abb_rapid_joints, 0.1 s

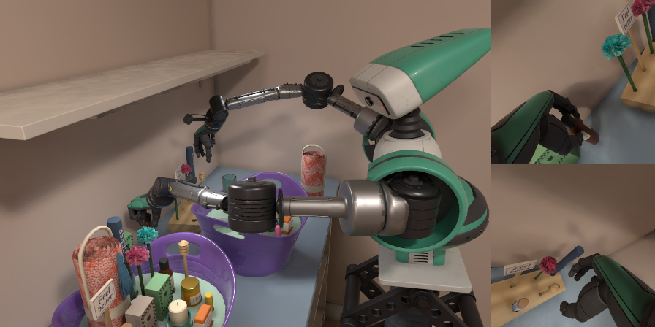R joints 123 26 -125 67 84 -72 81, 678 -235 224, 0 0 -100, 76 -65 0, 48, tips 15 15 125, 24 78 126, 6 78 126, -10 40 66, -22 39 60. L joints 98 19 -107 56 78 -30 30, 738 68 107, 20 -7 -98, -92 33 -21, 25, tips 14 -25 124, 24 -65 126, 6 -65 125, -10 -41 59, -21 -40 53. Torso joints 251. Base. Camera 135 889 684, 30 -88 -37, -95 -32 -2
T_ROB_R: MoveAbsJ [123.5,25.8,-124.7,67.2,83.6,-71.5,80.9], vmax, fine, tool0;
T_ROB_R: g_MoveTo 47.7;
T_ROB_R: Set_thumb [15.0,15.1,124.8];
T_ROB_R: Set_index [24.1,77.6,125.7];
T_ROB_R: Set_middle [6.4,78.0,125.6];
T_ROB_R: Set_ring [-10.0,40.4,66.3];
T_ROB_R: Set_little [-21.6,38.7,60.0];
T_ROB_L: MoveAbsJ [97.8,19.3,-107.3,55.7,77.9,-30.3,29.8], vmax, fine, tool0;
T_ROB_L: g_MoveTo 24.6;
T_ROB_L: Set_thumb [14.3,-25.2,124.3];
T_ROB_L: Set_index [23.9,-64.6,125.6];
T_ROB_L: Set_middle [5.7,-65.0,124.8];
T_ROB_L: Set_ring [-9.7,-40.5,58.8];
T_ROB_L: Set_little [-21.1,-40.4,53.2];
Set_torso [250.9];
Set_base [0.0,0.0,0.0];

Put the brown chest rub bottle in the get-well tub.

T_ROB_R: MoveAbsJ [123.6,25.9,-124.7,67.4,83.6,-71.5,81.0], vmax, fine, tool0;
T_ROB_R: g_MoveTo 47.8;
T_ROB_R: Set_thumb [15.1,14.6,124.7];
T_ROB_R: Set_index [24.1,77.2,125.7];
T_ROB_R: Set_middle [6.4,78.5,125.5];
T_ROB_R: Set_little [-21.4,38.6,60.0];
T_ROB_L: MoveAbsJ [101.5,21.7,-106.0,60.6,77.4,-34.1,31.4], vmax, fine, tool0;
T_ROB_L: g_MoveTo 9.9;
T_ROB_L: Set_thumb [16.4,-42.9,119.3];
T_ROB_L: Set_index [22.7,-55.0,123.0];
T_ROB_L: Set_middle [5.7,-59.0,122.3];
T_ROB_L: Set_ring [-9.7,-41.1,57.6];
T_ROB_L: Set_little [-21.0,-41.0,51.6];
Set_base [0.1,0.1,0.0];
